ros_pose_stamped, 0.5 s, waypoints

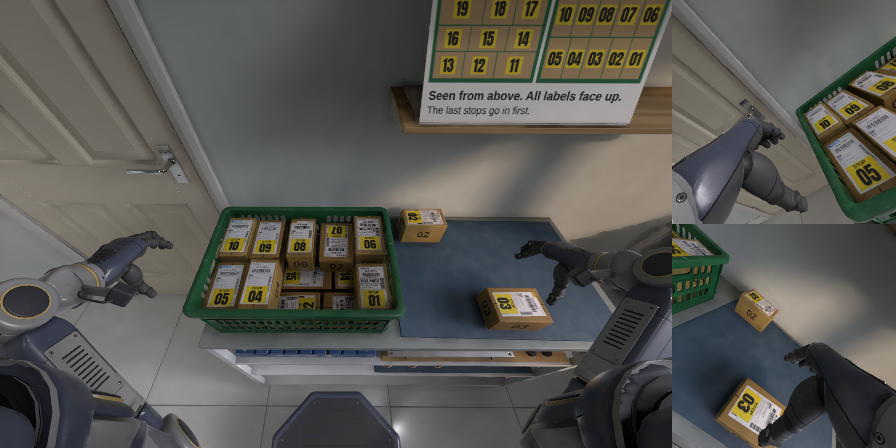R 396 -471 217, 0 1 -100, 100 8 1, 96, tips 15 -15 121, 21 105 125, 4 109 124, -12 110 121, -27 102 103. L 382 382 277, 25 -1 -97, -97 0 -25, 90, tips 15 6 125, 21 -99 125, 4 -99 125, -13 -99 121, -28 -100 105. Base. Head 0 50. Camera 109 -1 749, 64 0 -77, 0 -100 0
right_pose: {position: {x: 0.3958, y: -0.4713, z: 0.2172}, orientation: {x: -0.677, y: -0.736, z: -0.007, w: 0.003}}
right_gripper: {position: 0.0960}
right_thumb: {thumb_x: 0.0151, thumb_y: -0.0152, thumb_z: 0.1213}
right_index: {index_x: 0.0209, index_y: 0.1046, index_z: 0.1245}
right_middle: {middle_x: 0.0038, middle_y: 0.1094, middle_z: 0.1241}
right_ring: {ring_x: -0.0124, ring_y: 0.1095, ring_z: 0.1206}
right_little: {little_x: -0.0266, little_y: 0.1020, little_z: 0.1034}
left_pose: {position: {x: 0.3821, y: 0.3819, z: 0.2771}, orientation: {x: -0.703, y: 0.700, z: -0.092, w: 0.085}}
left_gripper: {position: 0.0900}
left_thumb: {thumb_x: 0.0153, thumb_y: 0.0059, thumb_z: 0.1246}
left_index: {index_x: 0.0209, index_y: -0.0993, index_z: 0.1253}
left_middle: {middle_x: 0.0042, middle_y: -0.0990, middle_z: 0.1251}
left_ring: {ring_x: -0.0125, ring_y: -0.0993, ring_z: 0.1214}
left_little: {little_x: -0.0281, little_y: -0.0995, little_z: 0.1049}
base: {forward: 0.0000, left: 0.0000, turn_left: 0.000}
head: {pan: 0.000, tilt: 0.871}

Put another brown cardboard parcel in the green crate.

right_pose: {position: {x: 0.3846, y: -0.5088, z: 0.1219}, orientation: {x: -0.713, y: -0.702, z: -0.003, w: 0.001}}
right_thumb: {thumb_x: 0.0152, thumb_y: -0.0153, thumb_z: 0.1213}
right_index: {index_x: 0.0211, index_y: 0.1086, index_z: 0.1224}
right_middle: {middle_x: 0.0038, middle_y: 0.1095, middle_z: 0.1241}
right_ring: {ring_x: -0.0123, ring_y: 0.1097, ring_z: 0.1205}
right_little: {little_x: -0.0271, little_y: 0.1041, little_z: 0.1020}
left_pose: {position: {x: 0.3821, y: 0.3817, z: 0.2773}, orientation: {x: -0.703, y: 0.700, z: -0.092, w: 0.084}}
left_gripper: {position: 0.0904}
left_thumb: {thumb_x: 0.0154, thumb_y: 0.0061, thumb_z: 0.1245}
left_index: {index_x: 0.0207, index_y: -0.0997, index_z: 0.1259}
left_ring: {ring_x: -0.0125, ring_y: -0.0995, ring_z: 0.1214}
left_little: {little_x: -0.0282, little_y: -0.0998, little_z: 0.1049}
base: {forward: 0.0000, left: 0.0002, turn_left: 0.000}
